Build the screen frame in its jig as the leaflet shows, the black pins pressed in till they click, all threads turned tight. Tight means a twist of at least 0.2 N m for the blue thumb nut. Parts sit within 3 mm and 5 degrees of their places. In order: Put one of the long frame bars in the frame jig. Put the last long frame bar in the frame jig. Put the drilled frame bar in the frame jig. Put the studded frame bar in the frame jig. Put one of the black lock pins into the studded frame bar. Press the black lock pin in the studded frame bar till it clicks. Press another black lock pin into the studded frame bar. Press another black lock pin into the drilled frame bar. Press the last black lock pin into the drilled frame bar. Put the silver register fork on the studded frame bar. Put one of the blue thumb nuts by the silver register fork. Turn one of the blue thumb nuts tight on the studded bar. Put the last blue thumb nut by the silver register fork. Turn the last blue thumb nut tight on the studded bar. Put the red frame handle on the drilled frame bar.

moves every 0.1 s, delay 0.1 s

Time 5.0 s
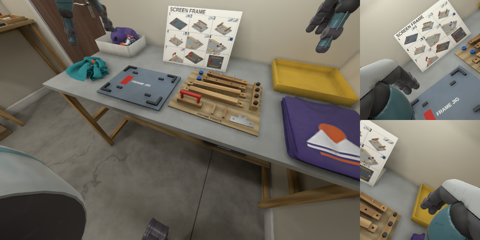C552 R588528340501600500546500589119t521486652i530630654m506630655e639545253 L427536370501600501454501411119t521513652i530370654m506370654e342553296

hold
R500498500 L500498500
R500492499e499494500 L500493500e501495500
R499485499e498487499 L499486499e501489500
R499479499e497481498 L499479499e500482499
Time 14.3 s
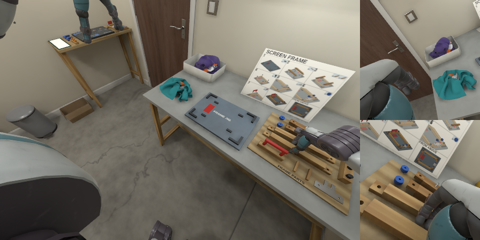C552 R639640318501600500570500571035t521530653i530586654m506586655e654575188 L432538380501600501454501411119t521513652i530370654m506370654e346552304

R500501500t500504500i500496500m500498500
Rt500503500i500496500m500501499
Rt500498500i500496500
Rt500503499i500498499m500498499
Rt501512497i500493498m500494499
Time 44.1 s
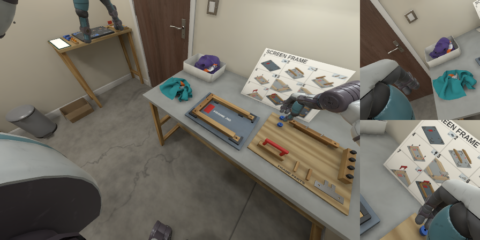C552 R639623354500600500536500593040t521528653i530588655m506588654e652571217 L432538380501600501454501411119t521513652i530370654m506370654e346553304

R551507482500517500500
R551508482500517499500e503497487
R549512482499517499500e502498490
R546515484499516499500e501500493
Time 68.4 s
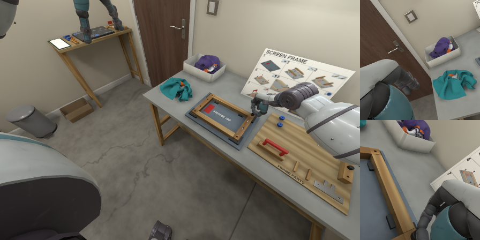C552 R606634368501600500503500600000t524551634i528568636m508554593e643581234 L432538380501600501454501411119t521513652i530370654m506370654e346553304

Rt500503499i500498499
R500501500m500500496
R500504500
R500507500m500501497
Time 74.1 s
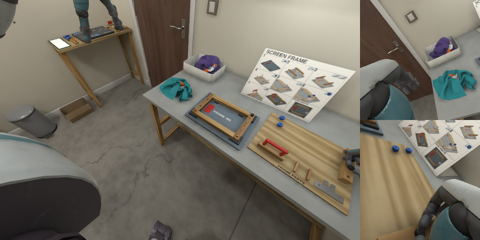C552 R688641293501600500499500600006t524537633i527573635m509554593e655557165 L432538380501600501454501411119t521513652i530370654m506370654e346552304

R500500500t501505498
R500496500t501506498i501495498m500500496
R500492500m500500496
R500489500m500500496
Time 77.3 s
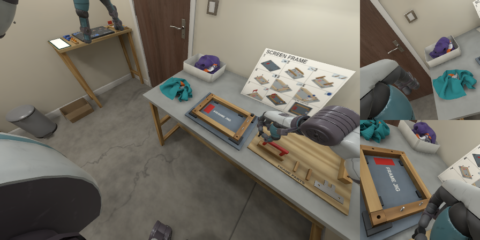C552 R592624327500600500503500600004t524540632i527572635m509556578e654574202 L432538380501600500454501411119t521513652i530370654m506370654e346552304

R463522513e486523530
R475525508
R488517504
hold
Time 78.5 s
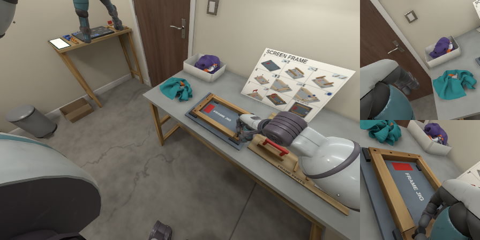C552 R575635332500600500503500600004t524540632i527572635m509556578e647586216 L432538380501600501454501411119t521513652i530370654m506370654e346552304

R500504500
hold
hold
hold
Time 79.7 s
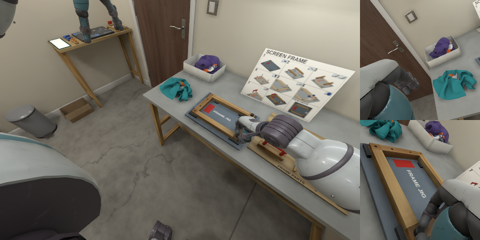C552 R575639332500600501503499600002t523542632i527573636m509556579e646588216 L432538380501600501454501411119t521513652i530370654m506370654e346552304

R500511500
R500513500
hold
R500513500
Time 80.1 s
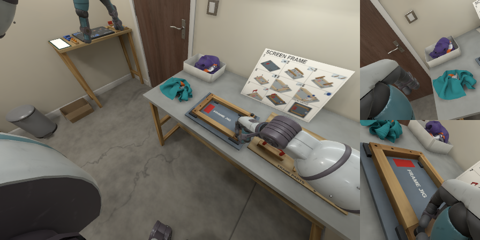C552 R575640333500600501503499600002t523542631i527573636m509556579e646589216 L432538380501600501454501411119t521513652i530370654m506370654e346553305

hold
hold
R500514500
R500516500
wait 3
R500517500
hold
hold
R500509500t502513495i503486493e500499501
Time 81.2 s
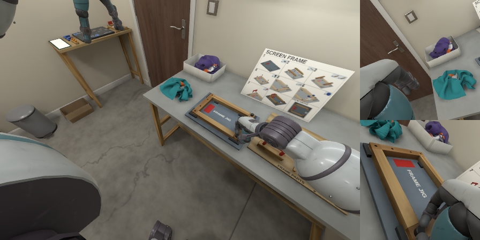C552 R575640333500600501503499600002t523542631i527573636m509556579e646589216 L432537380501600501454501411119t521513652i530370654m506370654e346553305

R500502499t500500501i500499500
R500501500t500499500i500501500
R499501500
R500501499t500499500
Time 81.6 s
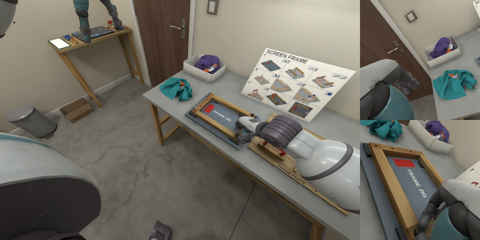C552 R575639332500600500503500600003t523541632i527573636m509556579e646588215 L432538380501600500454501411119t521513652i530370654m506370654e346552304

Rt501498500i500501500
Rt500494500i499505499m500500501
R500499500t501494501i499508499m500499506
R500491500t501496501m500498509
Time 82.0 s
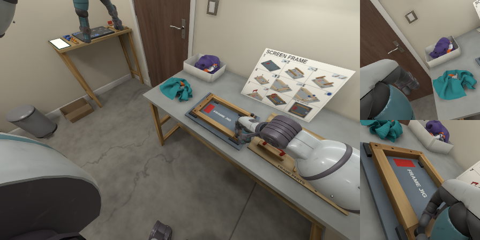C552 R575640332500600500503500600007t523538631i527576636m509556579e646588216 L432537380501600501454501411119t521513652i530370654m506370654e346552304

R503483499i500503500m500498509
R516480496500499500500t501499501i500502500m500500507
R532481492t500499501i500501500m500501505
R547485489e516474468
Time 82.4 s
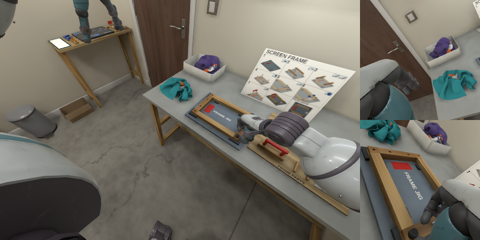C552 R577634331501600500503500600013t524535632i526582635m509553589e648585214 L432538380501600501454501411119t521513652i530370654m506370654e346552304

R554491486m500500502e515473463
R556494486e513474461
R555495486500499500500
R556497487
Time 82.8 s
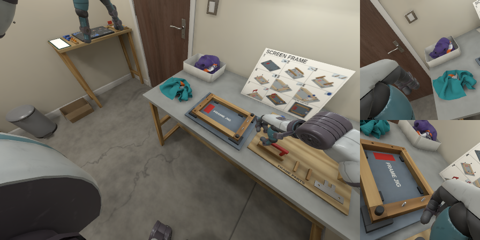C552 R598629326500600500503500600014t524534633i526583635m509554592e654574200 L432537380501600501454501411119t521513652i530370654m506370654e346553304

R556499486499499500500
R556499486
R556499487
R556500486500500500500e502483477
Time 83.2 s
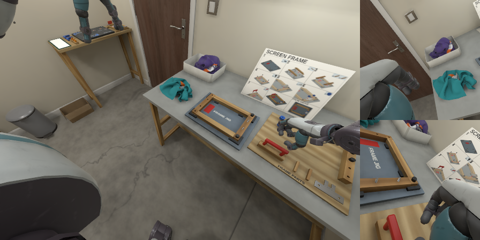C552 R622628320501600500501500600014t524534633i526583635m509554593e656566186 L432538380501600501454501411119t521513652i530370654m506370654e346553304

R555501486e502483479
R556501486500499500500
R556502486
R556502486
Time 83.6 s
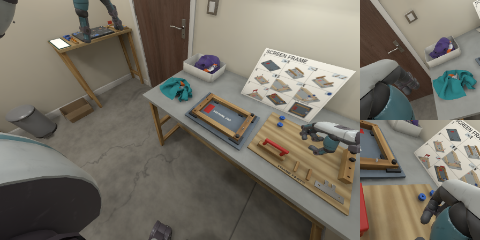C552 R646628315500600500500500600014t524534633i526583635m509554593e657560177 L432537380501600501454501411119t521513652i530370654m506370654e346552304

R555504487
R555505486
R555505486500499499500
R555507487e500499501
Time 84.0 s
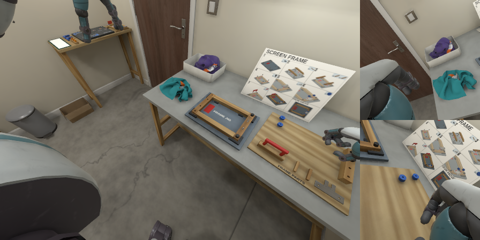C552 R667629310500600499500501600014t524534633i526583635m509554593e657558173 L432537380501600501454501411119t521513652i530370654m506370654e346552304

R553510487e501501506
R545513489e500505506
R534515491e500507507
R519510495e500504505
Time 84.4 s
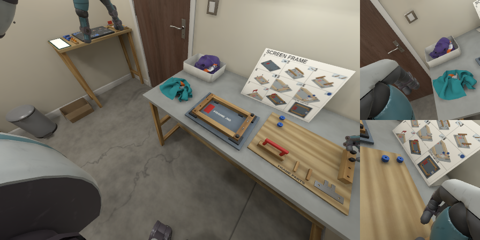C552 R692633303500600499499501600014t524534633i526583635m509554593e657559174 L432538380501600501454501411119t521513652i530370654m506370654e346553304

Re500501503
hold
hold
R500500500
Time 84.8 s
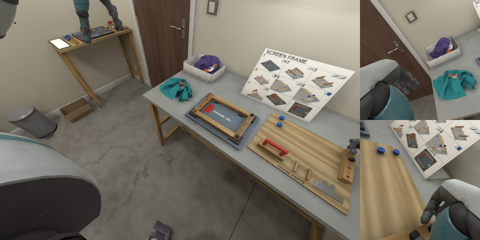C552 R697636302501600499499501600014t524534633i526583635m509554593e657560175 L432538380501600501454501411119t521513652i530370654m506370654e346553304

R500501500500499500500
R500504500
R500509501
R500512500
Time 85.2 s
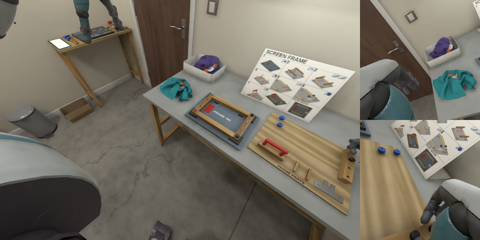C552 R696637302501600499498501600014t524534633i526583635m509554593e656561176 L432538380501600501454501411119t521513652i530370654m506370654e346553304

R500511500
R500508500t500503500i500497500
R500505500t500505500i500495500
hold
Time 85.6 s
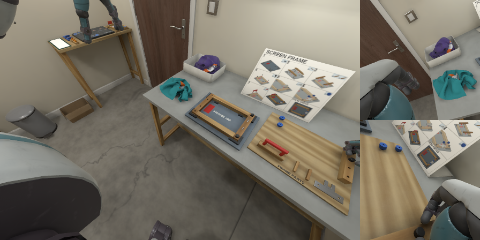C552 R696641302501600499498501600014t524534633i526582635m509554593e656562176 L432538380501600501454501411119t521513652i530370654m506370654e346553304

Ri501495500
R500500500i501495500
Rt500501500i501495500
Rt500502500i500495500
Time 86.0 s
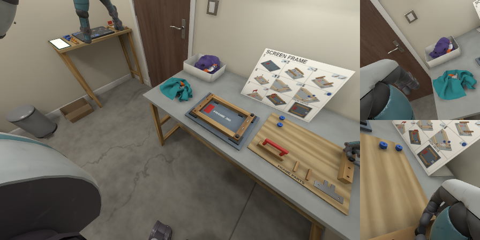C552 R697641302501600499498501600006t524539633i527576635m509554593e656562176 L432538380501600501454501411119t521513652i530370654m506370654e346553304

Rt500499500i500499500
Rt500502499i500498499m500500499
Rt501504497i501496497m500499496
R500498500t501506497
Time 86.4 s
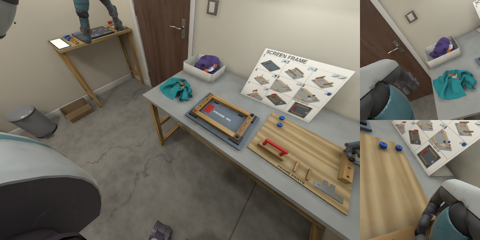C552 R697641302501600499498501600005t524538633i527574636m509554592e656562176 L432538380501600501454501411119t521513652i530370654m506370654e346553304

R500495500t501507498i501494498m500500496
R500491500m500500496
R500489500m500500496
R500487500m500500496
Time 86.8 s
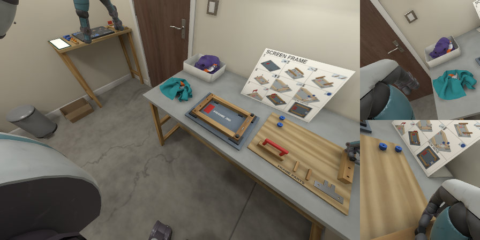C552 R696639302501600499498501600003t524540633i527573635m509554587e656562176 L432538380501600501454501411119t521513652i530370654m506370654e346553304

R500487500m500500496
R500489500
Rm500500496
hold
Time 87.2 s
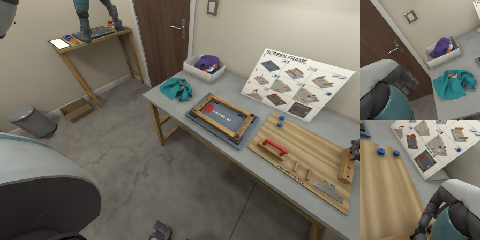C552 R697634302501600499498501600003t524540633i527573635m509554582e657560175 L432538380501600501454501411119t521513652i530370654m506370654e346553304

hold
Rm500502499
R498499501
R489494509
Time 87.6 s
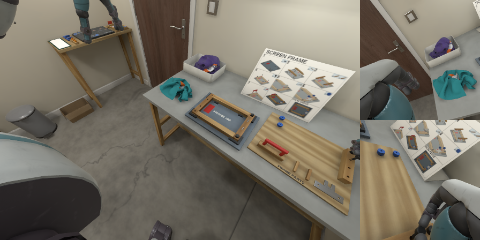C552 R696634302501600499498501600003t524540633i527573635m509555579e656560175 L432538380501600501454501411119t521513652i530370654m506370654e346553304

R478488518
R467488527e502498511
R461491531500501500500
R458493534
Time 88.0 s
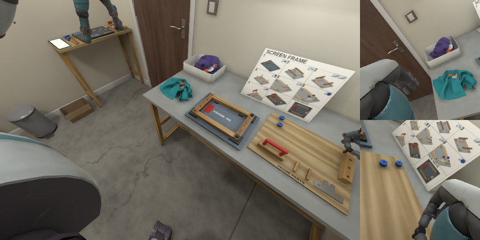C552 R686630311501600499498501600004t524540633i527573635m509556579e657560178 L432538380501600501454501411119t521513652i530370654m506370654e346552304

R457494534
R457496534
R457497535e500506528
R457497535
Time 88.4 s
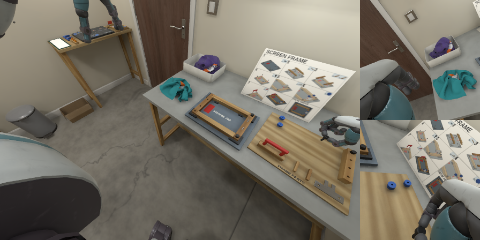C552 R668628325501600499499501600004t524540633i527573635m509556579e657563187 L432538380501600501454501411119t521513652i530370654m506370654e346552304

R457497534500501500500
R457498534
R457498534
R458499534e494508535
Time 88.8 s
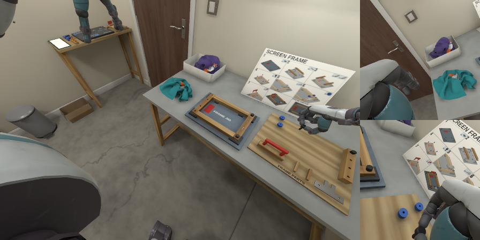C552 R649627340501600499500501600004t524540633i527573635m509556579e656566200 L432538380501600501454501411119t521513652i530370654m506370654e346552304

R458499534e493507536
R457499535e491509538
R456500534e489511539
R457500534500501500500e488509539
